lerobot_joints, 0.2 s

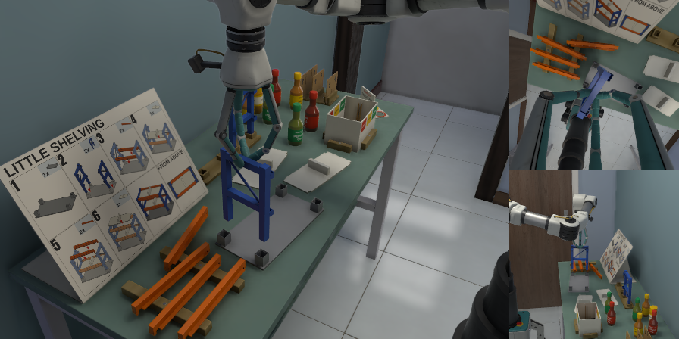R joints 78 20 -73 95 -104 101 -9, 489 36 213, 0 2 -100, -18 -98 -2, 7, tips 0 -14 198, 4 7 196, -4 7 196. Torso joints 309. Base. Camera 125 614 636, 43 -72 -55, -86 -51 0
{"j1.pos": 78.4, "j2.pos": 20.4, "j3.pos": -73.1, "j4.pos": 94.5, "j5.pos": -103.9, "j6.pos": 101.3, "j7.pos": -9.1, "grip.pos": 4, "thumb_x.pos": 0.0, "thumb_y.pos": -13.6, "thumb_z.pos": 197.7, "index_x.pos": 3.9, "index_y.pos": 6.8, "index_z.pos": 196.2, "middle_x.pos": -4.0, "middle_y.pos": 6.8, "middle_z.pos": 196.2, "t1.pos": 308.8, "forward.pos": 0.0, "left.pos": 0.0, "turn_left.pos": 0.0}

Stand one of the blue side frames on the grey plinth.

{"j1.pos": 78.3, "j2.pos": 18.9, "j3.pos": -73.8, "j4.pos": 94.1, "j5.pos": -104.4, "j6.pos": 100.4, "j7.pos": -12.1, "grip.pos": 14, "thumb_x.pos": 0.0, "thumb_y.pos": 12.3, "thumb_z.pos": 187.6, "index_x.pos": -18.8, "index_y.pos": -10.6, "index_z.pos": 183.1, "middle_x.pos": 18.7, "middle_y.pos": -10.6, "middle_z.pos": 183.1, "t1.pos": 308.9, "forward.pos": 0.0, "left.pos": -0.2, "turn_left.pos": 0.0}
